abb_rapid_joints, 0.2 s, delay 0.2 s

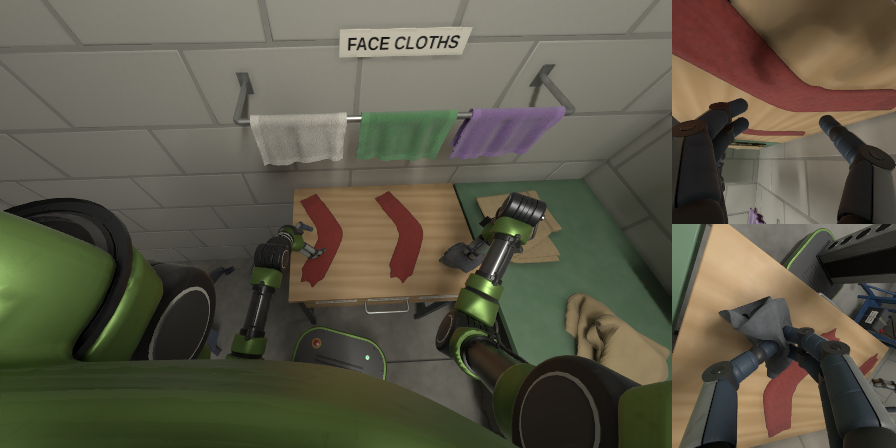R joints 16 15 100 -6 -100 -160, 500 -334 911, -32 26 -91, -71 57 41, 2, tips 0 -14 143, 12 5 147, -12 5 148. L joints 6 -27 123 4 -39 -134, 443 180 870, 44 -47 -76, 78 63 6, 79, tips 0 49 146, 12 -47 147, -12 -47 147. Torso joints 648. Base. Head 14 60. Camera 97 16 1637, 48 12 -87, 24 -97 0
T_ROB_R: MoveAbsJ [16.4,14.7,99.7,-6.0,-99.9,-159.6], vmax, fine, tool0;
T_ROB_R: g_MoveTo 2.1;
T_ROB_R: Set_thumb [0.0,-14.0,143.4];
T_ROB_R: Set_index [11.5,5.1,147.1];
T_ROB_R: Set_middle [-11.5,5.3,147.6];
T_ROB_L: MoveAbsJ [5.8,-26.6,122.6,4.0,-39.4,-134.5], vmax, fine, tool0;
T_ROB_L: g_MoveTo 78.9;
T_ROB_L: Set_thumb [0.0,48.7,145.6];
T_ROB_L: Set_index [11.5,-47.3,147.0];
T_ROB_L: Set_middle [-11.5,-47.4,146.9];
Set_torso [648.4];
Set_base [0.0,0.0,0.0];
Set_head [13.9,60.0];

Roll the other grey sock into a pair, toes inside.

T_ROB_R: MoveAbsJ [16.3,13.2,96.9,-4.4,-99.6,-158.8], vmax, fine, tool0;
T_ROB_R: g_MoveTo 0.0;
T_ROB_R: Set_thumb [0.0,10.4,131.2];
T_ROB_R: Set_index [11.5,-16.6,134.7];
T_ROB_R: Set_middle [-11.5,-17.8,134.5];
T_ROB_L: g_MoveTo 79.3;
T_ROB_L: Set_thumb [0.0,48.9,145.6];
T_ROB_L: Set_index [11.5,-47.7,147.0];
T_ROB_L: Set_middle [-11.5,-47.7,146.9];
Set_base [0.0,-0.2,0.0];
